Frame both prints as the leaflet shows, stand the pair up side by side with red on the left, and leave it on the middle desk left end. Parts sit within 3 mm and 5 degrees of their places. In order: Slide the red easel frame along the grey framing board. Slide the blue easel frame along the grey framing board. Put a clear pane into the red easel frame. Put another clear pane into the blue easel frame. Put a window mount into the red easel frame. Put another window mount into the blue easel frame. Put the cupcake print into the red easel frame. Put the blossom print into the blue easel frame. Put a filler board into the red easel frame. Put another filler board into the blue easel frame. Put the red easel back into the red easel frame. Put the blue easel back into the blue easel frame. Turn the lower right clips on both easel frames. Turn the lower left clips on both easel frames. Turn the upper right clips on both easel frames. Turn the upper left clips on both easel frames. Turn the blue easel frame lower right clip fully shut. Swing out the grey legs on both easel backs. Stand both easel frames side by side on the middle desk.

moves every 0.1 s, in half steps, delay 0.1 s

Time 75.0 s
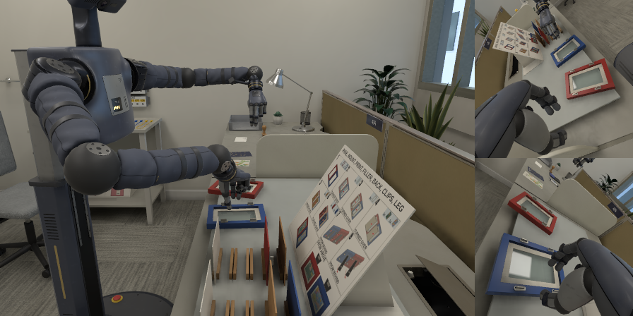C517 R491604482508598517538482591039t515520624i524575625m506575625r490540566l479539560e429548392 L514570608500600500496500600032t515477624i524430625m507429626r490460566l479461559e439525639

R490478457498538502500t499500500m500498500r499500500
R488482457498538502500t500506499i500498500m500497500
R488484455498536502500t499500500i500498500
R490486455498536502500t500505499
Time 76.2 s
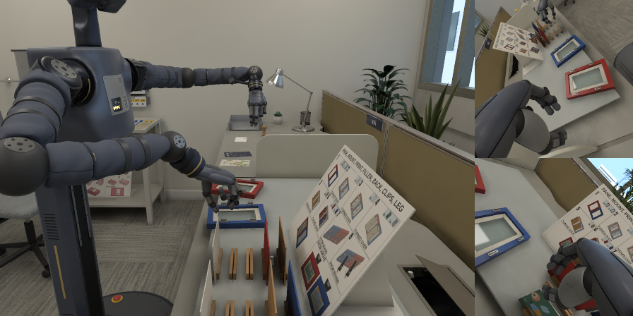C517 R485595452512599504593487534024t515528624i524567625m506567625r490540566l479539560e405543379 L514570608500600500496500600032t515477624i524430625m507429626r490460566l479461559e439525639

R490498453500538504500t500506499i500497500m500496499r500500498l500500498e483488491
R490502453498538504500t499496501i500502501m500501501r500500501l501500501e489488493
R490504455498534502500t500503500i500499500m500498500r500500499l501500500
R491510459500522502500t500497501i500498500m500499501r500500502l500500501
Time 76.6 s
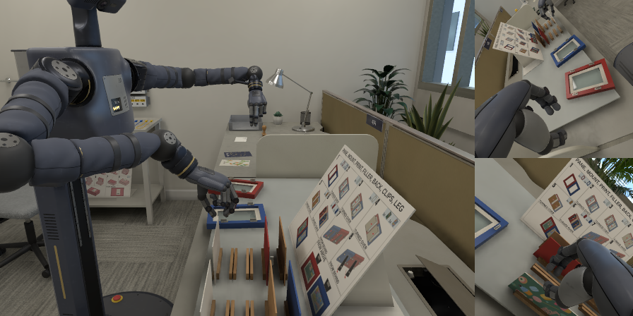C517 R483595441511599501599489507016t515534623i524565625m506564624r490540565l478539558e401541377 L514570608500600500496500600032t515477624i524430625m507429626r490460566l479461559e439525639

R493514462500512502500t500502500m500498500r500500501
R496510476t501509498i499494499m500495499r500500498l500500498
Rt500501500i500499500m500499500r500500501l500500501
Rt500506498i500497499m500496498r500500499l501500499
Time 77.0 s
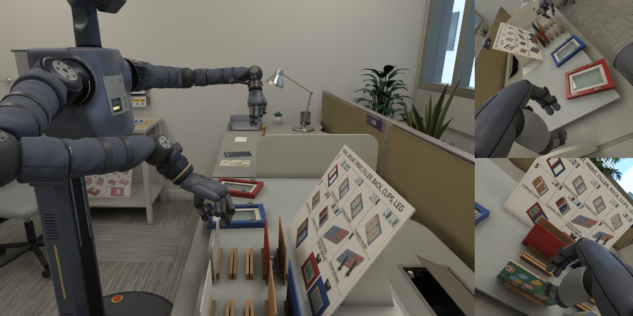C517 R481597434510599499599490495013t516534623i523563625m506562625r490540565l478539559e397539376 L514570608500600500496500600032t515477624i524430625m507429626r490460566l479461559e439525639

Rt499493502i501502501m500502501r500500502l500500502
R500502500m500502501
R500516500r500500501l500500501
R500530500
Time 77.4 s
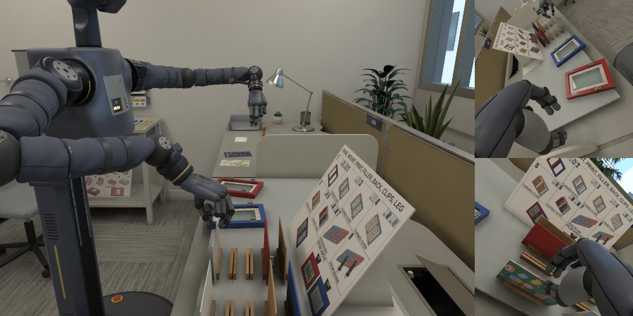C517 R481597434510599499599490496013t515534624i524562625m506561625r490540566l478539559e397539376 L514570608500600500496500600032t515477624i524430625m507429626r490460566l479461559e439525639

R500534500
R500530500
R500520502
hold
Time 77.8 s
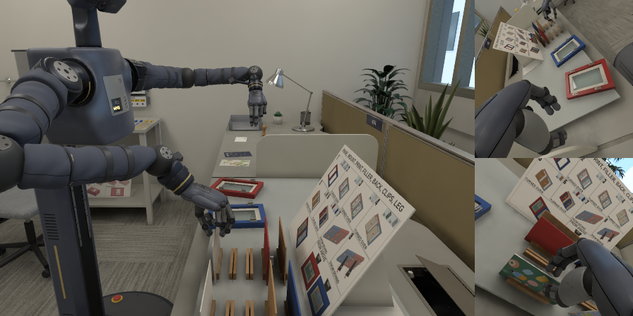C517 R481604434510600499599490496017t515531625i524563626m506563625r490540566l478539560e397541377 L514570608500600500496500600032t515477624i524430625m507429626r490460566l479461559e439525639

hold
Rt500505500i500495500m500496500
Rt500506500i500494500m500495500
Rt500506500i500494500m500495500
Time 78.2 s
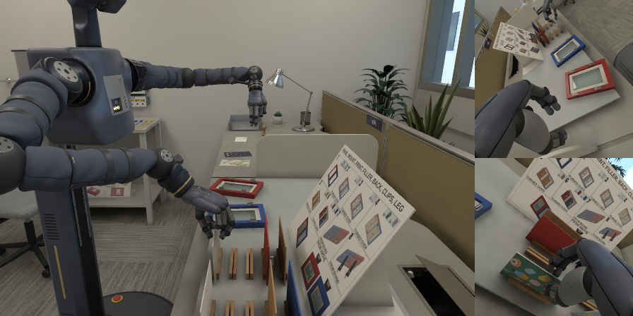C517 R481605434510599499599490496013t515533625i524561626m506561625r490540566l478539560e398542377 L514570608500600500496500600032t515477624i524430625m507429626r490460566l479461559e439525639

Rt500505500i500494500m500495500
Rt500505500i500494500m500495500
Rt500505500i500494500m500495500
R500496498t500502499i499498499m500499499
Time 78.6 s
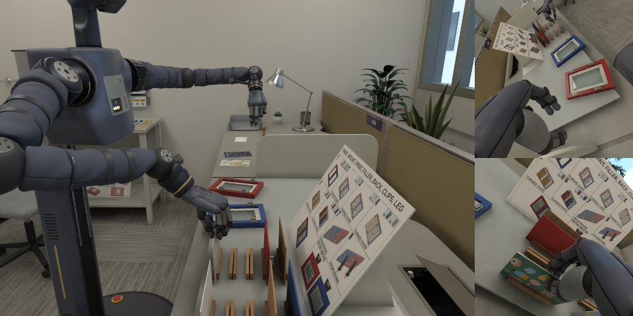C517 R481605434510599499599490496000t515539625i524554626m506555626r490540566l478539560e398542377 L514570608500600500496500600032t515477624i524430625m507429626r490460566l479461559e439525639

R500474498t501509497i498495498m500496498r500500499l501500499
R500452504t502517493i497492496m499493496r500500497l501500497
R502444520500494500500t502520492i497490496m499491496
R503450540500488500500r500500497
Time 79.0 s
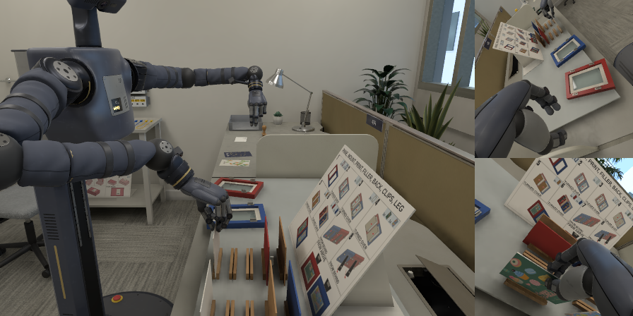C517 R481598435510599499599490496000t515541624i523553626m506553625r490540564l479539558e397540377 L514570608500600500496500600032t515477624i524430625m507429626r490460566l479461559e439525639

R508464570498480500500i498490496r500500497l501500497
R512476593498472498500
R513486607500468498500r500500497e571538534
R513492607500470498500r500500497l500500498e576536540
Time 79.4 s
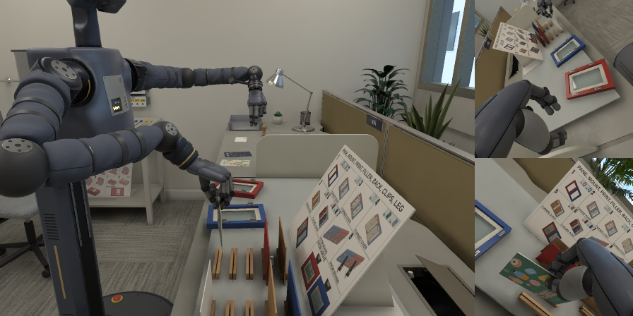C517 R483591450511599500599489513000t514541624i523552625m506553625r490540561l479539555e405544379 L514570608500600500496500600032t515477624i524430625m507429626r490460566l479461559e439525639

R513496607500470498500
R513498607500470498500
R513500607500468498500r500501498l500501498
R513500607500468498500
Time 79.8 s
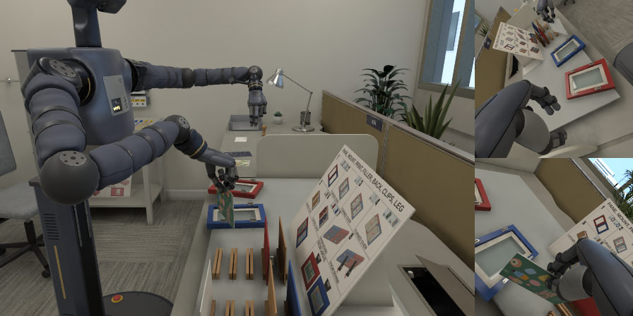C517 R485590471512599502594488531000t514541624i523552625m506553625r491540559l479539553e421552389 L514570608500600500496500600032t515477624i524430625m507429626r490460566l479461559e439525639

R513500607500470498500e569518563
R513500607500470498500r499501499l500501499
R513500607500470498500
R513500607502470498500
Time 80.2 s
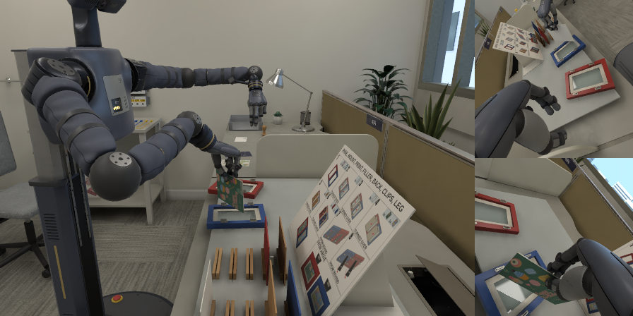C517 R488591497512599504583488554000t514541624i523552625m506553625r490541557l479541551e436556403 L514570608500600500496500600032t515477624i524430625m507429626r490460566l479461559e439525639

R513500607502470498500r500502499l500501500
R513498605502468496500
R513500605500468496500e548492576
R513500605502470498500e547486578
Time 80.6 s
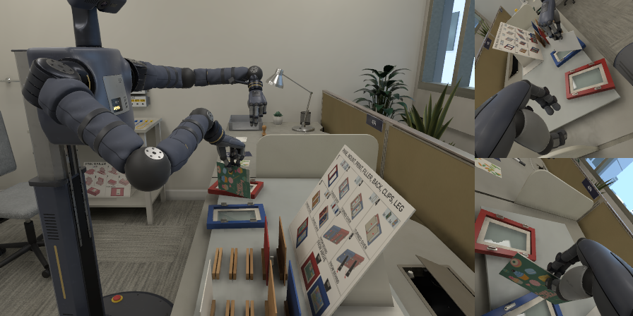C517 R491591520512599507568486572000t514541624i523552625m506553625r490543556l478542551e447558419 L514570608500600500496500600032t515477624i524430625m507429626r490460566l479461559e439525639

R513500607502470498500
R513500607502470498500
R513502605502470498500
R512506603502470498500
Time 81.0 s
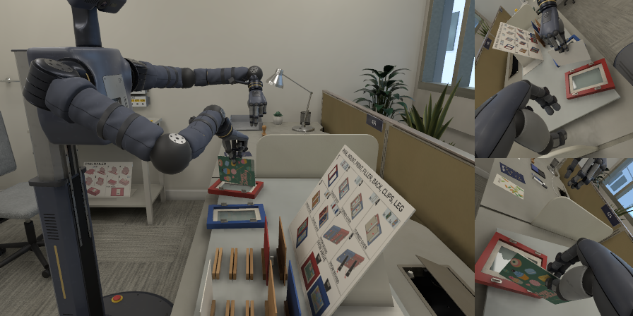C517 R494591543511599510550485585000t514541624i523552625m506553625r490543556l478542551e456555437 L514570608500600500496500600032t515477624i524430625m507429626r490460566l479461559e439525639

R514512599502472498500e519482589
R511518589502476498500e519468581
R510518569502486498500e511474565
R508516548e502490548
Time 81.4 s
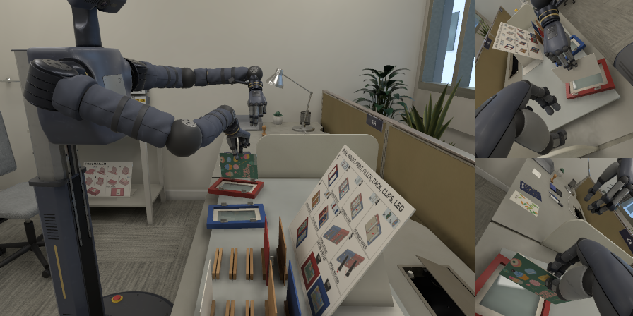C517 R496594563510599513533484593000t514541624i523552625m506553625r490543556l478542551e461550456 L514570608500600500496500600032t515477624i524430625m507429626r490460566l479461559e439525639

R504510524502498500500
hold
hold
hold
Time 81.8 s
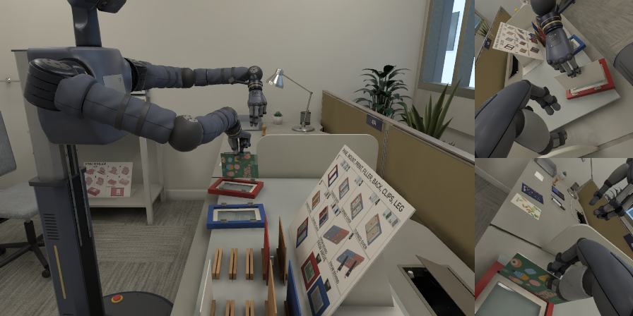C517 R497596568510599514531484594000t514541624i523552625m506553625r490543556l478542551e461549462 L514570608500600500496500600032t515477624i524430625m507429626r490460566l479461559e439525639

hold
hold
R498514498502502498500
R496524498506504496500
R494526498506504496500
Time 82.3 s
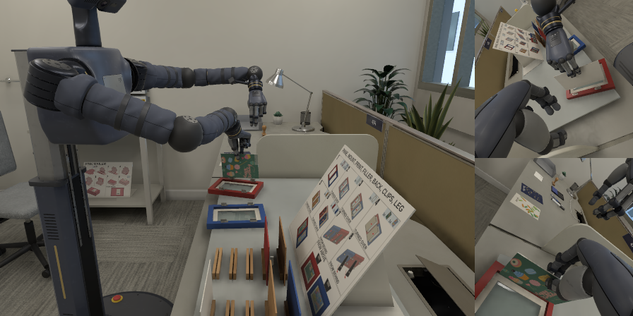C517 R497596568511598514532483593000t514541624i523552625m506553625r490543556l478542551e461550462 L514570608500600500496500600032t515477624i524430625m507429626r490460566l479461559e439525639

R494518500506504496500
R495510506
R495506510
R503506508502500504500
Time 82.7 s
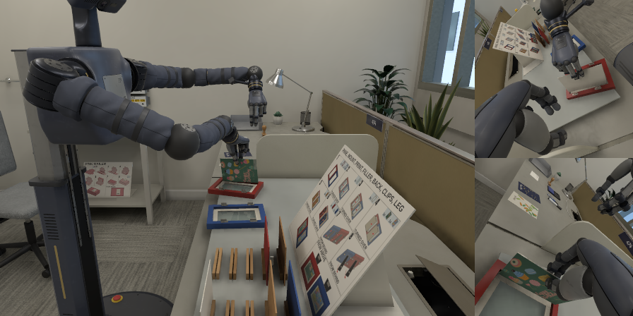C517 R496601568514597517534479592000t514541624i523552625m506553625r490543556l478542551e459554461 L514570608500600500496500600032t515477624i524430625m507429626r490460566l479461559e439525639

R508510503503498508500t501514495i499493498m500494497
R508510499503498508500t501505498i500498499m500498499
R506508498502500506500t500499500i500501500m500501500
R502506500t500498500i500502500m500502500
